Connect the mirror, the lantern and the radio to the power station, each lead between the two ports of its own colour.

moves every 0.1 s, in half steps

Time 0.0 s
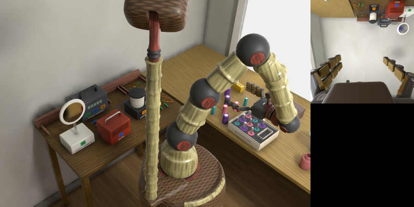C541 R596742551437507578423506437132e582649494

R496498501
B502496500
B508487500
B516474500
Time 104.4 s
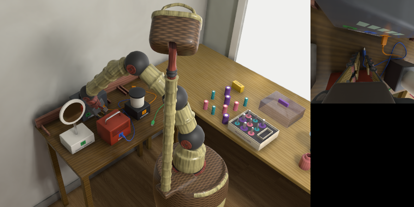C541 R430849622520594529553465578018e484712565

R503500504
R505500505
R507500507
R507500507
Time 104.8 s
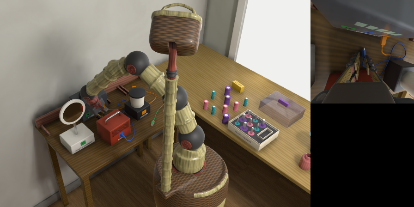C541 R430849623520594529553465578018e485712565

R510500508
R510502508
R508502509
R507502505
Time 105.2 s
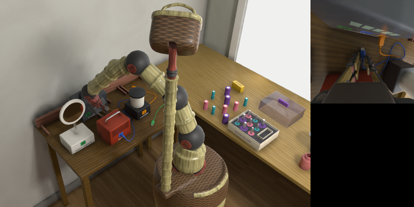C541 R431849624520594529553465578018e485712566

R504502501
hold
hold
R504502499502500500500
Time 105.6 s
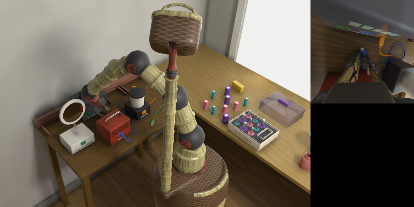C541 R431849625520594529553465578018e485712566

R504504501506500497500
R504506501
R504504501
R504500501493500505500
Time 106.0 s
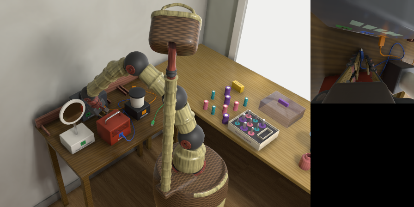C541 R431850625521593531552463577018e484713566

R507502503487500508497
R507500505482500511500
R507502503480500514500
R505500503480500514500
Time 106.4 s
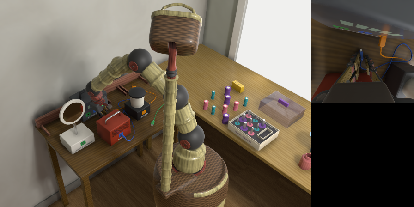C541 R432851625512597519555477581016e488712569

R504500501480500514500
R505502503475500517500
R505504503471500519485
R505506503480500514500
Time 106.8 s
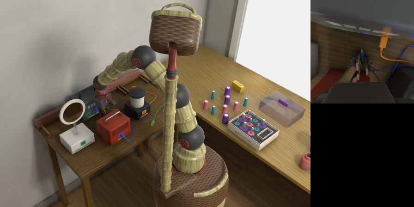C541 R433852626501600502556498583009e492711575

R502504502491500506500
hold
hold
R499496494502506500500
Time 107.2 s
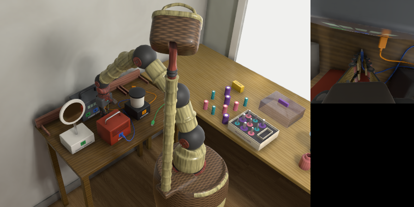C541 R433852626500600500556500583008e493711577

R494490489500514500500
R487490482500520500500
R484494480500520500500
R489498486500514500500
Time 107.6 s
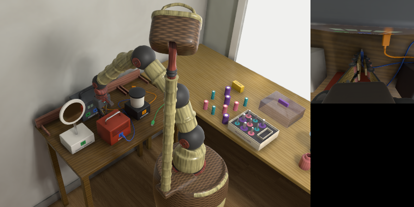C541 R430851623500600500566500575007e492711575

R497500494500506500520
hold
R504496499
hold
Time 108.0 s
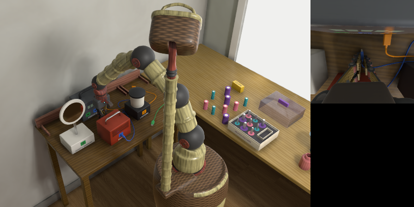C541 R429852623500600500567500574011e491711575

hold
hold
hold
hold
hold
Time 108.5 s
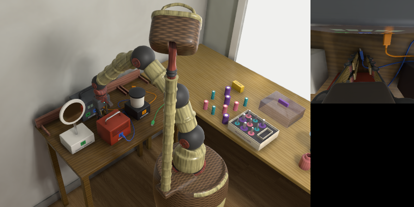C541 R429852623500600500567500574028e491711575

R504480501495500505500
R507462503488500512500
R510458508479500520503
R514470508472500523500
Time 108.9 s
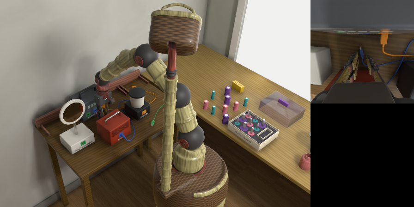C541 R430846623493599493567510574028e496709576

R512482510470500526500
R510488510470500528500
R510494508472500525500
R509496506476500523500
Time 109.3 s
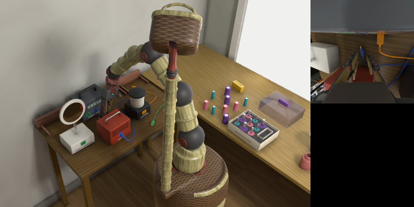C541 R432844625476593473563537569031e502710584

R507498505484500515500
R504496501
hold
hold
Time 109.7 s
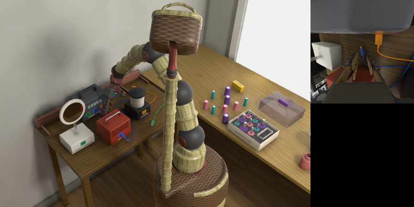C541 R433844626469589467560545566031e503712587

R502500502500490500487
R501504506500482500500
R497506509500476500500
R497506507500478500500
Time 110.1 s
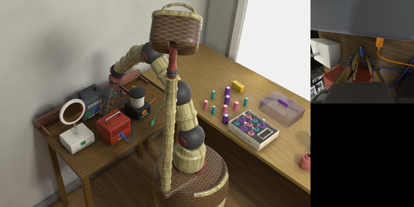C541 R433845627473589464553545572027e501714590

R498506502500486500500
R502510498
R504508497
R504506497
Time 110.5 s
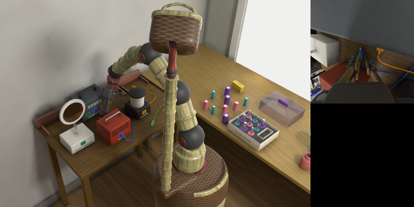C541 R432848627476589462548545575018e499717591

hold
hold
hold
R502502500
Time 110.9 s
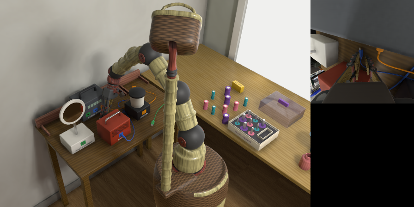C541 R432848627476589462548545575018e499717591

R500506500
hold
hold
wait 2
R504500499
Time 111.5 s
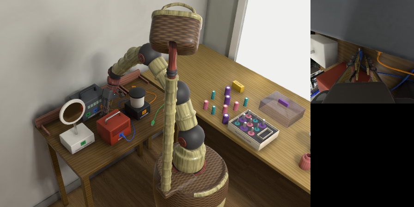C541 R432849627476589462548545575018e498718592

hold
hold
R502500498
R501498496
R499498494
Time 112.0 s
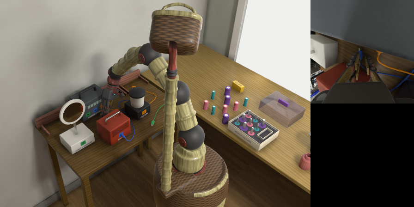C541 R432849627476589462548545575018e498718592

R496500491
R496500489
R496502489
R499504492
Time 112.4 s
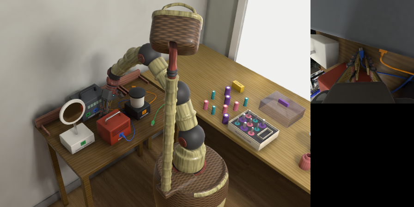C541 R431849625476589462548545575018e498717591

R499506494
hold
hold
hold
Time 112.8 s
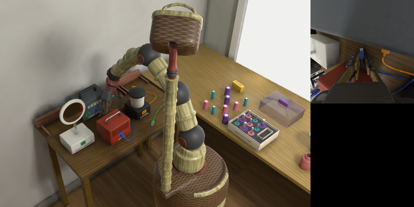C541 R430850624475589462548546575018e497718591

hold
R502502498
R501502496
R501504494504500497500
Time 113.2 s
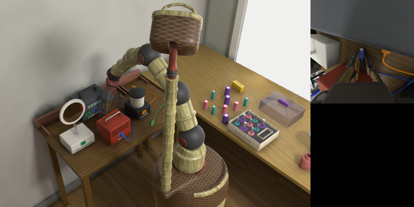C541 R430850624475589462548546575018e497718591

R501504494506500497500
R499502492511500494500
R499502492513500492500
R499502494511500492500
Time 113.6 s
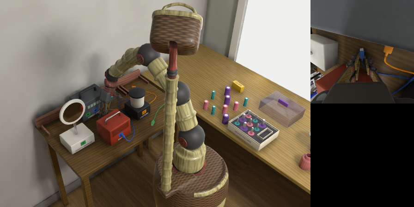C541 R429850624479592467550539578018e497716588

R501502496
hold
hold
R503502495507500495500
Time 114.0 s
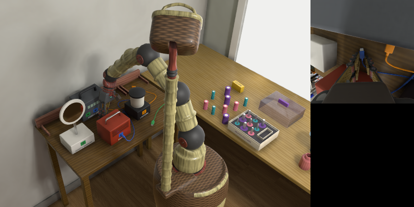C541 R429850623480593470550536579018e496715587

R503504495518500489495
R503504493527500483500
R503506493531500480500
R503510493533500478500
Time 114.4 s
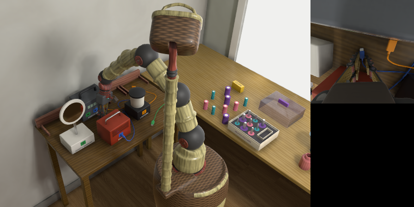C541 R429850623490599486553517583017e494712579

R503514493531500478492
R503516495518500487492
R504516497505500495492
hold
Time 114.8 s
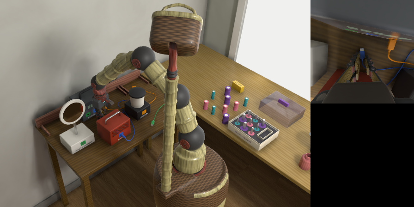C541 R428850622499600501554500584016e491711574

hold
hold
R506510497
R506504497500500498510
